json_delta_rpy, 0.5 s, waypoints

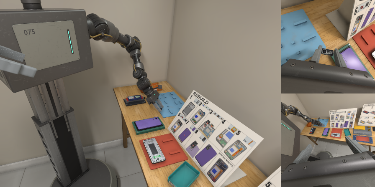R 368 -168 590, 10 81 -57, 99 -14 -3, 110. L 352 517 81, 62 17 -77, 26 -97 0, 39. Base. Camera 805 -266 719, -54 67 -51, 77 64 2

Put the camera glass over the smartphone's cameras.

{"left": {"position": {"x": 3.9, "y": -33.7, "z": 0.0}, "rotation": {"roll": -0.3, "pitch": 0.3, "yaw": -22.9}, "grip": 0.31}}
